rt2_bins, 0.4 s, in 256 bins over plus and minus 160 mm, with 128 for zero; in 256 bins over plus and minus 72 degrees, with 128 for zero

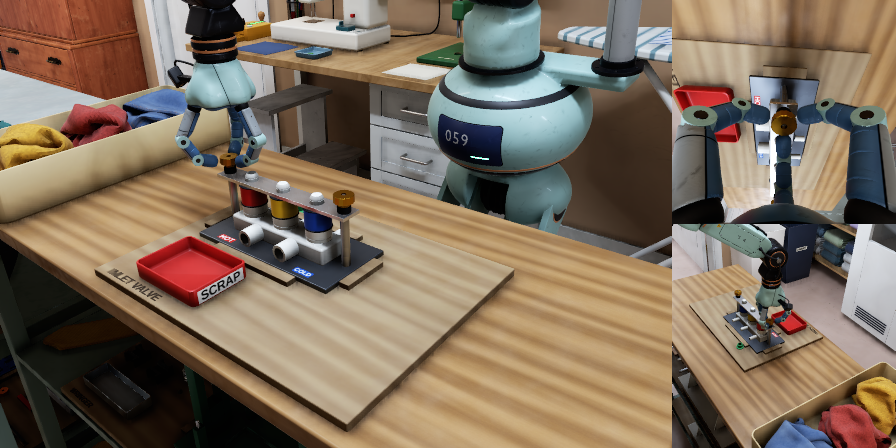R 582 -76 113, 0 0 -100, -91 41 0, 32, tips 0 -25 132, 21 12 133, -20 11 133. Base. Camera 1068 603 436, -64 -62 -46, -68 73 -4

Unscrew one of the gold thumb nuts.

0 128 128 128 128 128 39 197 128 128 128 128 128 128 128 128 128 128 128 128
